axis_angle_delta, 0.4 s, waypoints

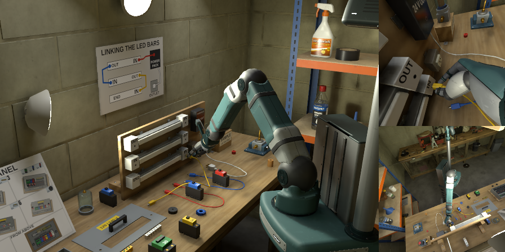R 262 -643 81, 71 -36 -60, -67 -60 -44, 2, tips 12 36 123, 15 62 126, 7 45 62. Base. Camera 581 1017 822, -17 -93 -33, -98 18 0

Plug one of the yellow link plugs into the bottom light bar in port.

position: -0.2 0.2 -0.1; rotation: -0.99 -0.16 0.01 1.8; gripper: 0.5; thumb: 0.0 -0.2 0.0; index: 0.0 0.1 0.0; middle: 0.0 0.0 0.1
